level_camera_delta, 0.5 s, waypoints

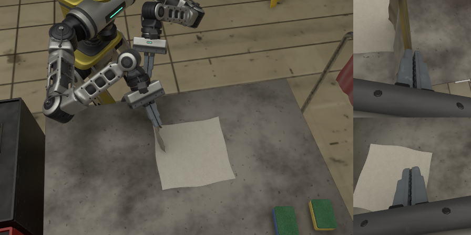R -44 892 555, 39 71 -59, -84 0 -55, 2. L -81 892 750, -9 70 -71, -99 0 12, 2. Camera 1986, 2 84 54, 100 -2 0

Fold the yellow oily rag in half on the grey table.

R432532485502500502501 L431533486500500500498
